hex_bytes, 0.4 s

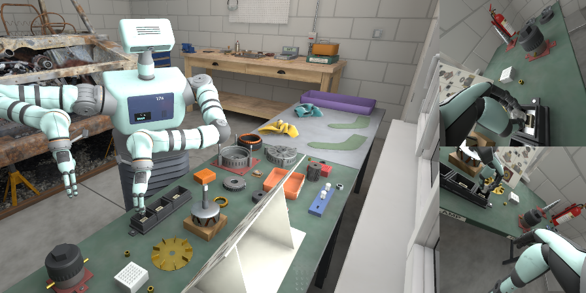R -466 493 732, -5 99 11, 43 12 -90, 81, tips 13 -10 103, 18 89 104, 3 90 105. L -237 538 674, 0 100 0, -18 0 98, 12, tips 12 -26 104, 20 -49 105, 6 -51 105. Base. Camera 606, 1 43 90, 100 -1 0

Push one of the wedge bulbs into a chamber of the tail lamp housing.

8008008008008008000008008008008008008008008008007FB7EB8117F78267E3FFF800800800800800800800800800800800800
